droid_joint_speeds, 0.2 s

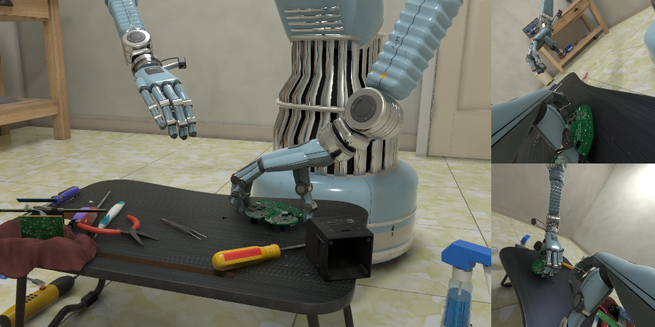R joints 68 77 -77 112 -19 3 85, 540 -75 396, -5 20 -98, 50 85 14, 108, tips 16 23 126, 25 155 127, 7 155 127, -11 156 122, -28 156 103. L joints 89 65 -117 82 29 29 26, 544 162 281, 2 -1 -100, -18 98 -2, 106, tips 16 -28 126, 25 -151 127, 6 -151 127, -11 -145 122, -28 -148 106. Torso joints 14. Camera 1192 594 561, -77 -59 -25, -61 79 0

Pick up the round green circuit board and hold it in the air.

[0.00, 0.00, 0.00, 0.00, 0.00, 0.00, 0.00, 0.00, 0.000, 0.000, 0.000, 0.000, 0.000, 0.000, 0.000, 0.000, 0.000, 0.000, 0.000, 0.000, 0.000, 0.000, 0.000, 0.00, 0.00, 0.00, 0.00, 0.00, 0.00, 0.00, 0.00, 0.000, 0.011, 0.001, 0.000, -0.018, -0.001, 0.000, -0.015, -0.001, 0.000, -0.024, -0.001, 0.001, -0.033, -0.012, 0.000]
